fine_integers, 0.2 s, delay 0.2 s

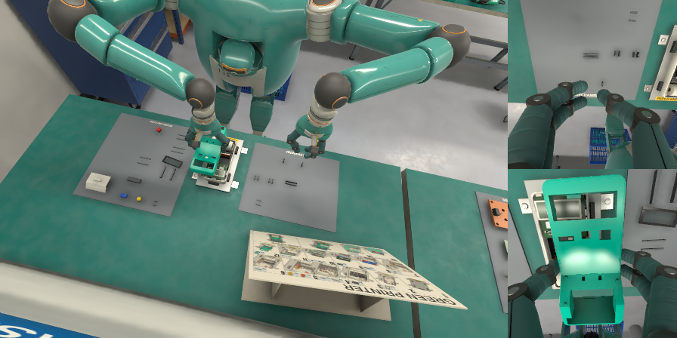R 414 -28 77, 0 0 -100, 0 -100 0, 73, tips 0 -49 145, 12 42 146, -12 42 146. L 411 262 168, 0 0 -100, 0 -100 0, 12, tips 0 15 146, 12 -14 147, -12 -14 147. Base. Camera 815 156 761, -46 -3 -89, -21 98 8
41421,-2824,7720,31393,61,74,7318,0,-4858,14541,1152,4158,14632,-1151,4181,14633,41110,26180,16769,31376,73,-54,1192,0,1494,14552,1152,-1412,14669,-1151,-1405,14657,0,0,0

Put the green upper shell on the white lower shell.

41424,914,6767,31475,-32,71,5857,0,-3670,14492,1151,3100,14542,-1151,3215,14552,41098,26140,16810,31368,73,-47,1204,0,1479,14544,1152,-1441,14699,-1152,-1350,14669,-6,-12,0
